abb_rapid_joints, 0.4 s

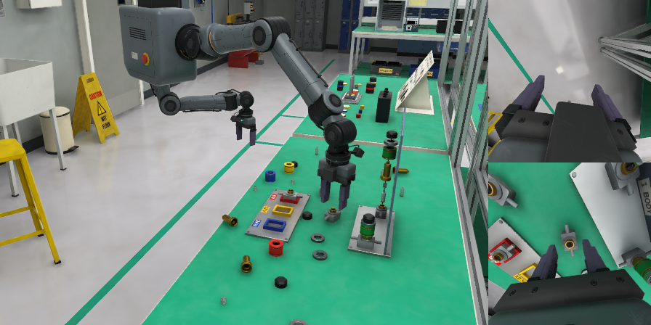R joints -11 107 -79 62 0 45 -96, 73 -856 860, 0 0 -100, 16 -99 0, 49. L joints 12 -6 -24 82 -6 -95 31, 461 41 704, 0 0 -100, 0 -100 0, 94. Torso joints 393. Base. Camera -853 -1607 1468, 57 72 -39, 78 -62 0
T_ROB_R: MoveAbsJ [-10.5,107.0,-79.0,61.8,-0.3,44.8,-96.0], vmax, fine, tool0;
T_ROB_R: g_MoveTo 49.2;
T_ROB_L: MoveAbsJ [11.6,-5.9,-23.9,82.1,-6.4,-95.1,30.9], vmax, fine, tool0;
T_ROB_L: g_MoveTo 94.0;
Set_torso [392.9];
Set_base [0.0,0.0,0.0];

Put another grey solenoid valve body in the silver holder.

T_ROB_R: MoveAbsJ [-10.7,106.6,-78.8,61.3,-0.3,44.9,-96.0], vmax, fine, tool0;
Set_base [-0.1,0.1,0.0];
